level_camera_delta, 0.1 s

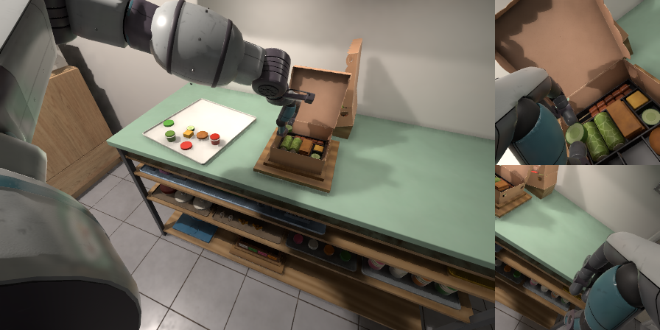R 433 248 7, 0 100 0, 37 0 93, 22, tips 21 36 153, 30 80 154, 6 79 154. L 128 425 609, 0 100 1, -46 1 -89, 13, tips 25 -34 133, 26 -81 135, 9 -55 81. Base. Head 44 44. Camera 540, 0 69 72, 100 0 0

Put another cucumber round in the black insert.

R500500500500500500500t500500500m500500500 L551503480501496500496t500499499i501504499m500500500 B500500500 E500500
